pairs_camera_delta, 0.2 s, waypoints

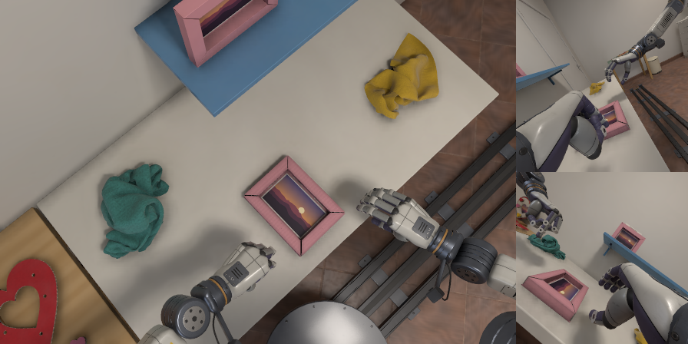R 250 94 931, -57 -19 80, -60 -57 -57, 50, tips 15 14 125, 21 79 125, 4 79 126, -12 79 122, -27 82 110. L 27 198 892, 43 5 90, -60 76 25, 0, tips 21 -44 80, 18 -48 125, 6 -44 74, -10 -40 66, -23 -39 60. Base. Camera 1816, 0 -24 -97

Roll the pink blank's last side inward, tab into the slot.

R: position x=+7 y=-5 z=-3 rotation rx=+0.7 ry=-0.9 rz=-0.5 grip=-1 thumb thumb_x=+0 thumb_y=+0 thumb_z=+0 index index_x=+0 index_y=+0 index_z=+0 middle middle_x=+0 middle_y=+0 middle_z=+0 ring ring_x=+0 ring_y=+0 ring_z=+0 little little_x=+0 little_y=+0 little_z=+0 | L: position x=-12 y=+15 z=-11 rotation rx=+2.0 ry=+1.1 rz=-0.6 thumb thumb_x=+0 thumb_y=+0 thumb_z=+0 index index_x=+0 index_y=+0 index_z=+0 middle middle_x=+0 middle_y=+0 middle_z=+0 ring ring_x=+0 ring_y=+0 ring_z=+0 little little_x=+0 little_y=+0 little_z=+1 | base forward=+0 left=+0 turn_left=+0.0
